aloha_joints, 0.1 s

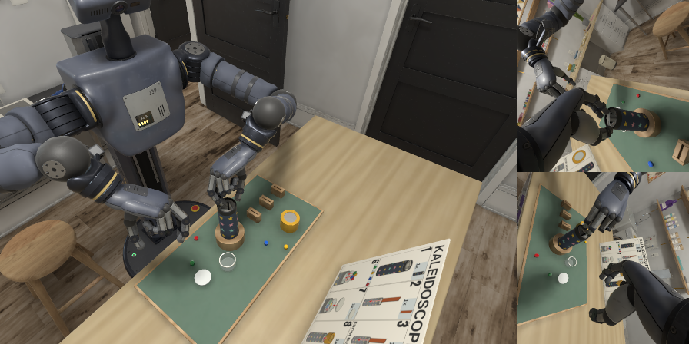R joints 124 67 -107 118 93 -57 -11, 511 -242 221, 31 -20 -93, 54 84 0, 61, tips 15 9 124, 24 85 126, 7 85 126, -10 40 66, -21 39 60. L joints 74 19 -55 92 95 -78 -56, 511 -54 179, 29 -24 -93, 46 89 -9, 22, tips 15 -28 125, 23 -66 126, 7 -65 126, -10 -41 64, -21 -39 59. Torso joints 647. Camera 869 -360 730, -47 54 -70, 75 66 1
[1.288, 0.330, -0.956, 1.604, 1.661, -1.355, -0.982, 0.23, 0.015, -0.028, 0.125, 0.023, -0.066, 0.126, 0.007, -0.065, 0.126, -0.010, -0.041, 0.064, -0.021, -0.039, 0.059, 2.163, 1.175, -1.863, 2.059, 1.631, -0.998, -0.200, 0.64, 0.015, 0.009, 0.124, 0.024, 0.085, 0.126, 0.007, 0.085, 0.126, -0.010, 0.040, 0.066, -0.021, 0.039, 0.060, 0.647]

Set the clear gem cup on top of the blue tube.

[1.300, 0.333, -0.953, 1.610, 1.661, -1.361, -0.965, 0.23, 0.015, -0.027, 0.125, 0.023, -0.066, 0.126, 0.007, -0.066, 0.126, -0.010, -0.042, 0.065, -0.021, -0.039, 0.059, 2.151, 1.162, -1.866, 2.058, 1.617, -0.987, -0.180, 0.64, 0.015, 0.008, 0.125, 0.024, 0.085, 0.126, 0.007, 0.085, 0.126, -0.010, 0.040, 0.066, -0.021, 0.039, 0.060, 0.647]
